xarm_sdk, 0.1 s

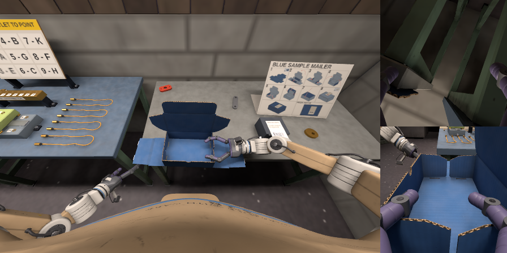R 347 -82 876, 3 99 -13, 100 -3 -1, 60, tips 0 -39 146, 0 38 147. L 295 317 759, 78 -22 -59, -6 91 -42, 112, tips 0 65 146, 0 -64 147. Base. Head 0 54. Camera 88 1 1412, 58 0 -81, 0 -100 0
right.set_servo_cartesian([346.5, -81.7, 875.8, -174.3, -82.4, 82.8])
right.set_gripper_position(406)
right.move_thumb(0.0, -38.7, 146.3)
right.move_index(0.0, 38.1, 146.5)
left.set_servo_cartesian([295.4, 316.8, 758.8, -144.6, 43.6, -149.9])
left.set_gripper_position(756)
left.move_thumb(0.0, 64.8, 146.2)
left.move_index(0.0, -64.0, 146.8)
base.move(0.0, 0.0, 0.0)
head.move(-0.1, 54.3)

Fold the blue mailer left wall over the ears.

right.set_servo_cartesian([345.0, -82.3, 869.5, -176.8, -82.9, 85.2])
right.set_gripper_position(414)
right.move_thumb(0.0, -39.5, 146.4)
right.move_index(0.0, 39.1, 146.2)
left.set_servo_cartesian([301.8, 313.9, 786.5, -141.9, 41.8, -151.8])
left.set_gripper_position(744)
left.move_thumb(0.0, 64.6, 146.2)
left.move_index(0.0, -63.0, 146.8)
base.move(0.0, -0.1, 0.0)
